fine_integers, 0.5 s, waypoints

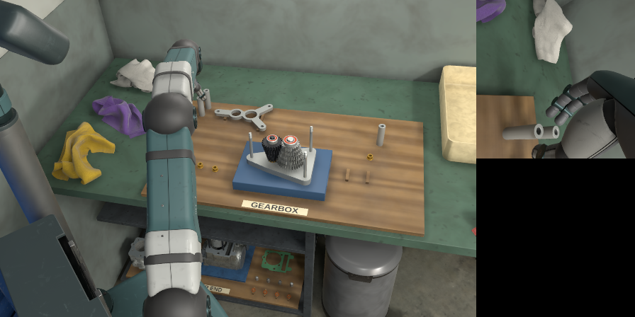R 464 632 95, 34 -5 -94, 14 99 0, 37, tips 15 21 124, 24 73 125, 6 73 125. Base. Camera -69 -478 930, 37 64 -67, 83 -55 -7
46436,63179,9499,1898,27851,-326,3718,1517,2072,12414,2360,7281,12531,625,7299,12531,0,0,0

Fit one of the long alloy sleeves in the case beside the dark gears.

46336,63237,6542,1927,27866,-340,1435,1517,3272,12414,2365,6127,12542,624,6193,12542,11,0,-3
